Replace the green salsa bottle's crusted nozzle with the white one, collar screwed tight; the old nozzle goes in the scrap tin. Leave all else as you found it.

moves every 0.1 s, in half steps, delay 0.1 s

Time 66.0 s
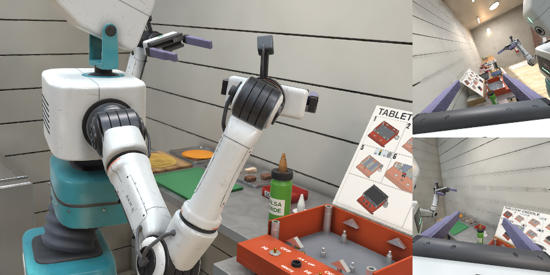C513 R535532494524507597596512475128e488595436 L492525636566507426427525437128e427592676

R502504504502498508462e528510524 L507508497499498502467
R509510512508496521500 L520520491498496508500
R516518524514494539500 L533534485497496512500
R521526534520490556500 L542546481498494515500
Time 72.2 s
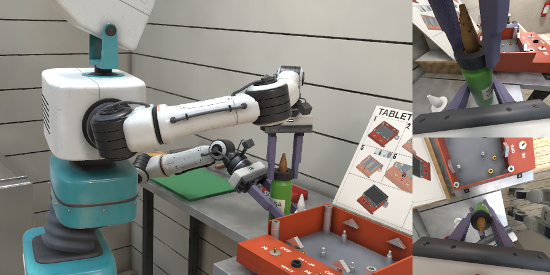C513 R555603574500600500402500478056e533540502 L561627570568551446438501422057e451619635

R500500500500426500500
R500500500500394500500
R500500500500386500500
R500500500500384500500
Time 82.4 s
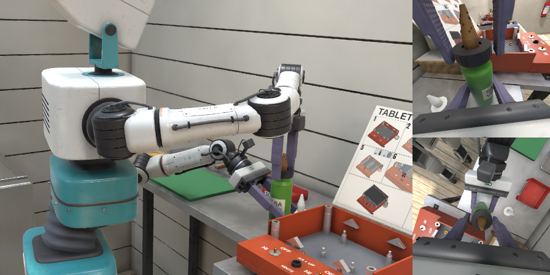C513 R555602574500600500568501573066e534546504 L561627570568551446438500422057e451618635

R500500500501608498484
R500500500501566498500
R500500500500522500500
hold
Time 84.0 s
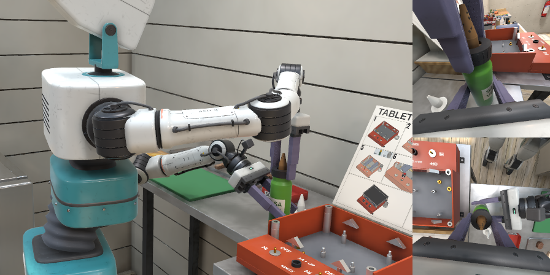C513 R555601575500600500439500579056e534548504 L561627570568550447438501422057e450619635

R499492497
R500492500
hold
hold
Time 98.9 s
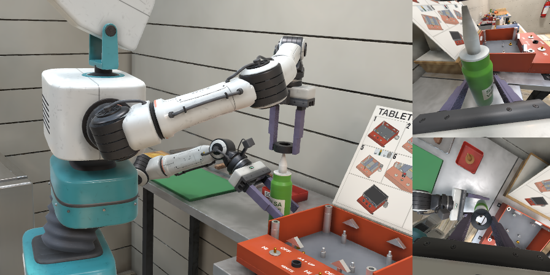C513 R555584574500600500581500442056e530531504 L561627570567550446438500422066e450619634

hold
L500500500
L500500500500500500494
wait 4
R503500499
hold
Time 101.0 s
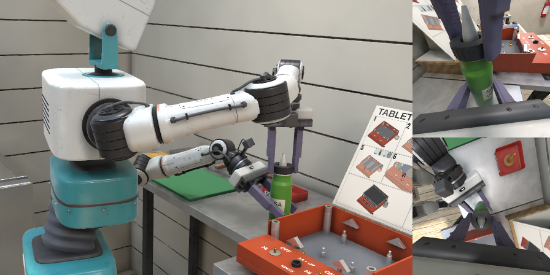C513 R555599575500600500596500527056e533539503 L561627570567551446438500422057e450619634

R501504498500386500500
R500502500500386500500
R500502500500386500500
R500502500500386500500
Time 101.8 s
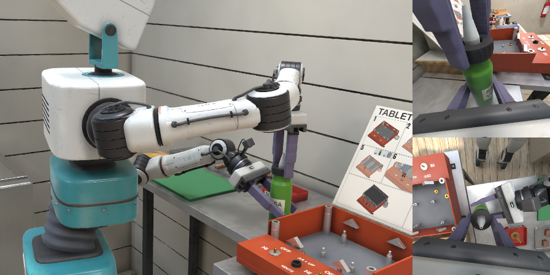C513 R555600575500600500457500590056e533543503 L561627570567551446438500422057e450619634

R498504499500434500500
L500500500500500500500
hold
hold
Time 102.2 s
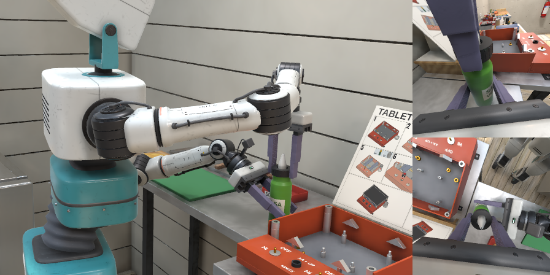C513 R555601575500600500425500566056e534544503 L561627570568550446438500422057e450619634

R500504500
R500508500500508500500
R498508499500548500500
R499504497500592500500
R499502497499612502500
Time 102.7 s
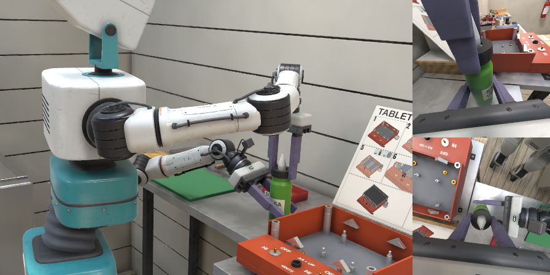C513 R555602575500600500437500577056e534544503 L561627570568550446438500422057e450619634

R499502497499618502500e498492499
R499502497497618501500
R499502497497616501500
R499502497499616502500
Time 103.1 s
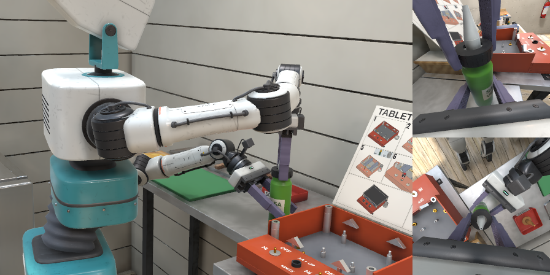C513 R555602575500600501519499598056e534543502 L561627570567550446438500422057e450619634

R499502497499616502500e497486501
R497502498499616502500
R497502498497616501500
R498502499499616502500
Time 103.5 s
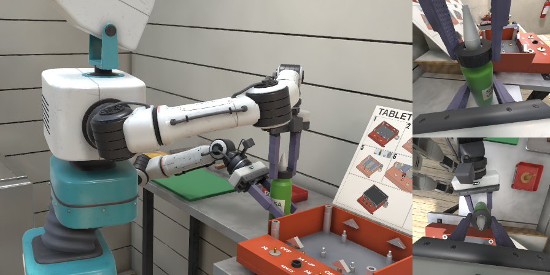C513 R555602574501600501588499548056e533541502 L561627570567551446438500422057e450619634

R498502499498618503500
R498502499498618503500
R497502501499616502500
R497502501499616502500
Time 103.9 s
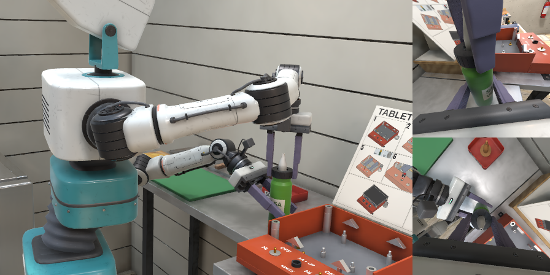C513 R555602574501600500592499461056e533539502 L561627570567551446438499422057e450619634

R497502501501616503500
R497502501501616503500e497488501
R500502500502616501500
R499502502500616500500
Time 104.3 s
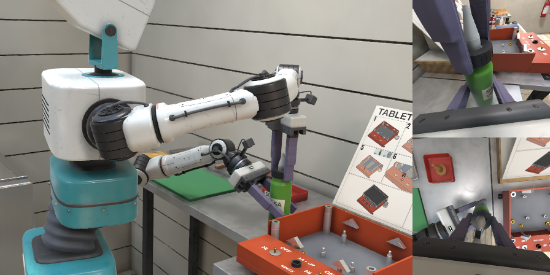C513 R554602574500600500528500404056e532537503 L561627570567551446438500422057e450619634

R500502500499618502500
R500502500500618500500
R500502500500616500500e495484501
R500502500500616500500
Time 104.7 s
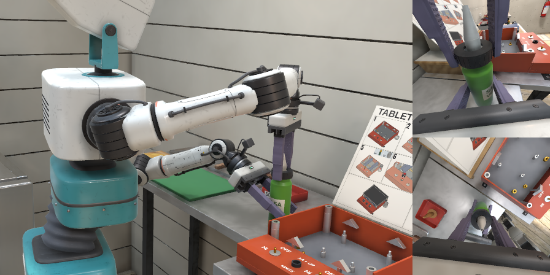C513 R554602575500600500443500418056e531534503 L561627570568550446438500422057e450619634

R500502500500608500510
R500502500499566502500
R501502498499522502500
hold
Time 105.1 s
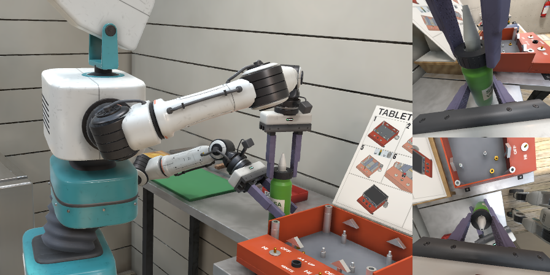C513 R554602575500600500403500476057e530532503 L561627570568550446438500422057e450619634

R500500500500492500500
R500500500500450500500
R500500500500406500500
R501500498501388498500
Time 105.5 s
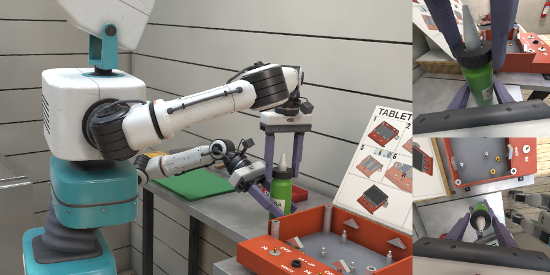C513 R554603574499600500407499462066e531533503 L561627570568550446438500422057e450619634

R500500500501384498500
R500498500500384500500
R500500500500384500500
R502500501500384500500e501506498
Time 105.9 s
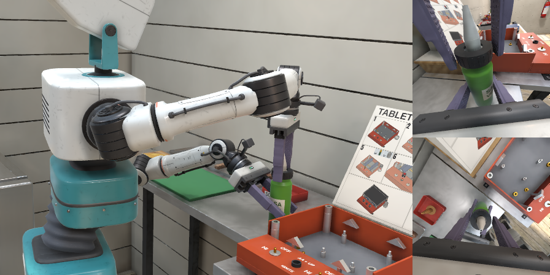C513 R554602574500600500469500405066e532536503 L561627570568550446438500422057e450619634

R500500500500384500500
R500500500500384500500
R500500500500384500500
R500500500500384500500
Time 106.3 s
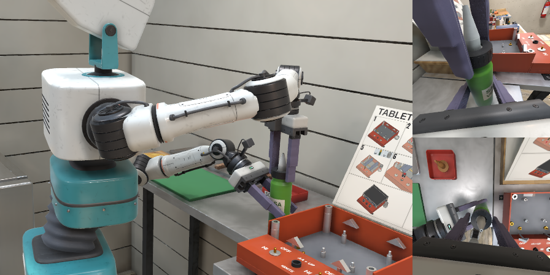C513 R554603574500600500555500416066e532538503 L561627570568550446438500422057e450619634

R500500500500384500500
R500500500500384500500
R500500500500384500500
R500500500500384500500
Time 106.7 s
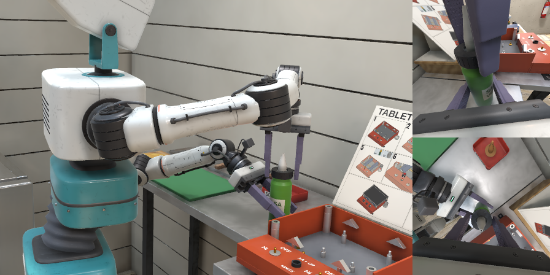C513 R555602574500600500599500490066e533540503 L561627570568550446438500422057e450619634

R500500500500384500500e500500500
R500500500500384500500
R500500500500384500500
R500500500499384502500
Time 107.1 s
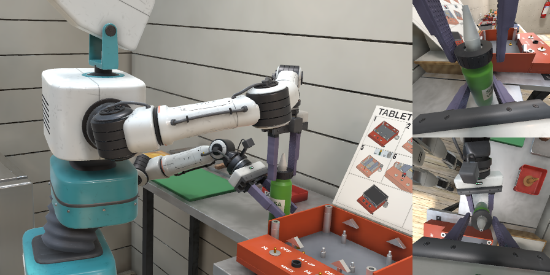C513 R555602574500600500571500571066e533541503 L561627570568550446438500422057e450620634

R500500500500384500500
R500500500500384500500
R500500500500384500500
R500500500500384500500
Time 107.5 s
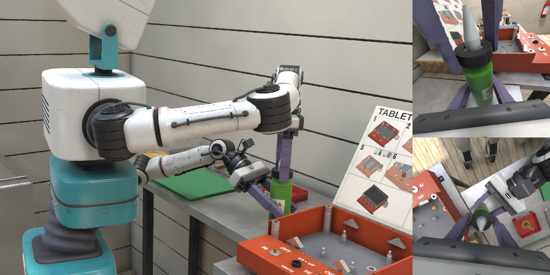C513 R555602574500600500489500599066e534544503 L561627570568550446438500422057e450620634

R500500500500392500485
R500502500500434500500
R500500500500478500500
hold
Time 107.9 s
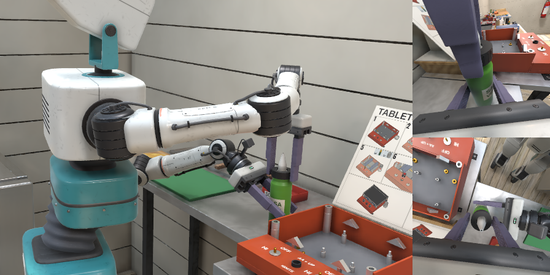C513 R555602574500600500426500567066e534545503 L561627570568550446438500422057e450620634

hold
R500500500500500500500
hold
R500500500500500500494
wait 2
R500500500500550500500
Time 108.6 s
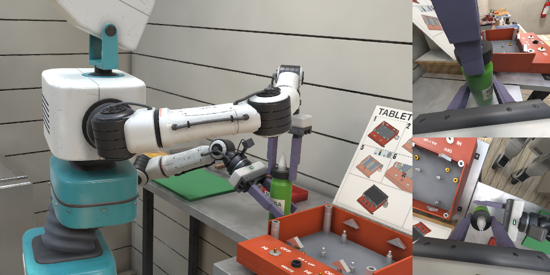C513 R555602574500600500425500566056e534545503 L561627570568550446438500422057e450620634

R500500500500598500500e499488502
R500500500500614500500
R500500500498616499500
R500500500498616499500
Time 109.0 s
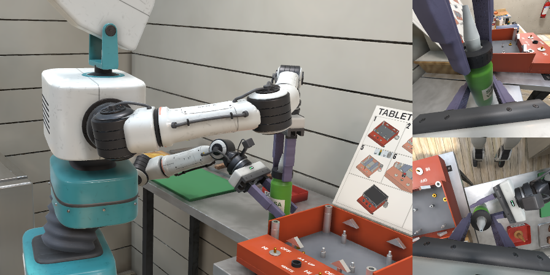C513 R555602574500600500485499599056e534544502 L561627570567550446438500422057e450619634

R500502500500616500500
R501502498500618500500
R499500497499618502500
R499500497497616501500
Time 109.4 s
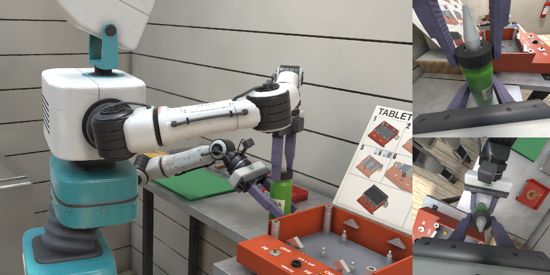C513 R555603575500600501568499574056e533543502 L561627570567550446438500422057e450619634

R498500499497616501500e496486502
R498500499499616502500
R498500499499616502500
R498500499499616502500
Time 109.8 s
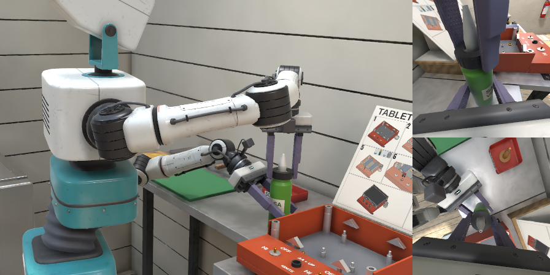C513 R555603575500600501600500494056e533541502 L560627570567551446438500422057e450620634

R498500499499616502500
R498500499499616502500
R498500499499618502500e497484505
R498500499499618502500
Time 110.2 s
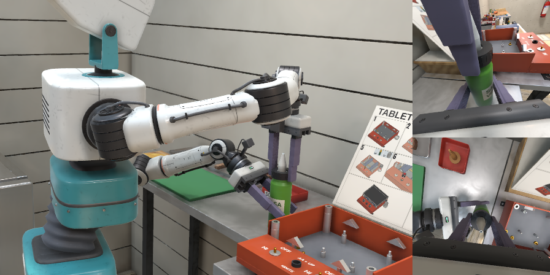C513 R555603574501600501558500419056e533539502 L561627570567551446438500422057e450620634

R497500501499616502500
R497502501499616502500
R497500501499616502500
R497500501501616503500
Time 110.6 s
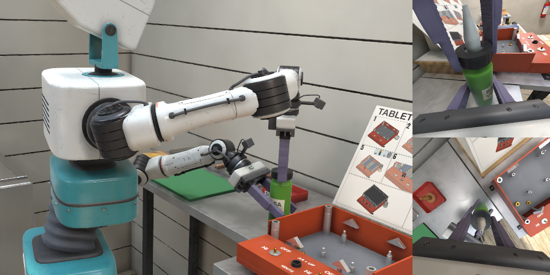C513 R555603574501600500473500404056e532536503 L561627570568550446438500422057e450619634

R497500501501616503500
R497500501499616502500e493484503
R497500501499608502510
R497500501500568500500
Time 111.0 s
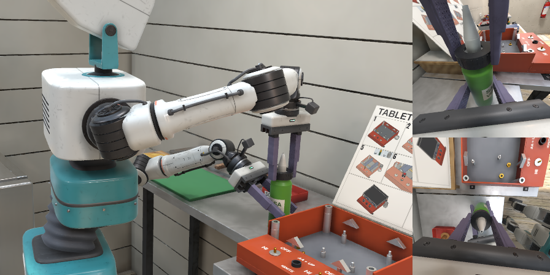C513 R555603574500600500409500459056e531533503 L561627570568550446438500422057e450619634

hold
hold
R500500500
hold
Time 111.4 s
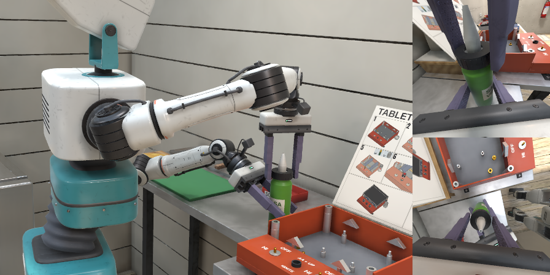C513 R554603575500600500402500478066e531532503 L561627570568550446438500422057e450619634

R501500498500492500500
R500500500500454500500
R500500500500414500500
R500500500500396500500
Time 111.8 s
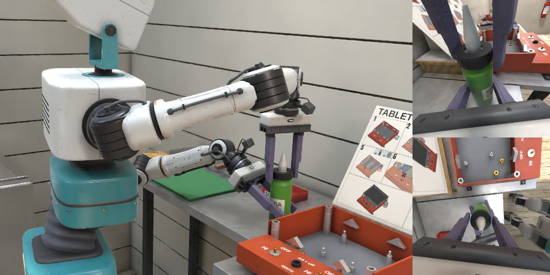C513 R555603574500600500411500455066e531533503 L561627570568550446438500422057e450619634

R500500500500394500500
R500500500500394500500
R500500500500392500500
R501500498500392500500
